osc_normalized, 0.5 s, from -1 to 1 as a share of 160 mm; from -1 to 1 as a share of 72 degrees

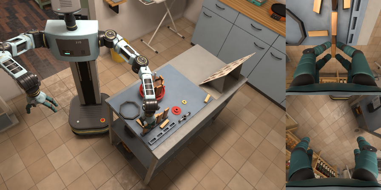R 554 -133 342, 0 0 -100, 0 100 0, 112, tips 19 -66 131, 19 66 131, -19 66 131, -19 -66 131. L 583 443 144, 0 0 -100, 82 57 0, 10, tips 19 13 131, 19 -13 132, -19 -13 132, -19 13 131. Base. Camera 1187 241 1285, -58 14 -80, 12 99 9

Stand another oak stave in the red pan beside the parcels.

[0.000, 0.000, 0.000, 0.000, 0.000, 0.000, -1.00, 0.000, 0.000, 0.000, 0.000, 0.000, 0.000, 0.000, 0.000, 0.000, 0.000, 0.000, 0.000, -0.006, -0.001, 0.084, 0.000, 0.000, 0.000, 1.00, 0.000, -0.094, -0.043, 0.000, 0.135, -0.069, 0.000, 0.120, -0.070, 0.000, -0.121, -0.068, 0.000, 0.000, 0.000]
